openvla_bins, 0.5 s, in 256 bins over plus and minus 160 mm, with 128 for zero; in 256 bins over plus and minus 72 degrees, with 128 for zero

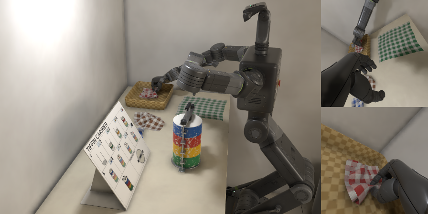R -39 -107 2292, -23 77 59, -73 -54 42, 0, tips 9 38 122, 17 51 124, 6 45 63, -10 43 56, -22 41 51. L 166 -87 1770, 0 90 44, 10 44 -89, 59, tips 15 -10 124, 21 -84 125, 4 -84 125, -12 -85 121, -27 -87 109. Base. Camera 954, 0 -90 -44

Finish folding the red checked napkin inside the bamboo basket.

129 129 129 128 128 128 0 127 114 133 126 144 134 128 129 130 128 127 130 127 128 129 128 128 128 128 128 128 158 128 128 128 128 128 128 128 128 128 128 128 128 128 128 128 128 128 128
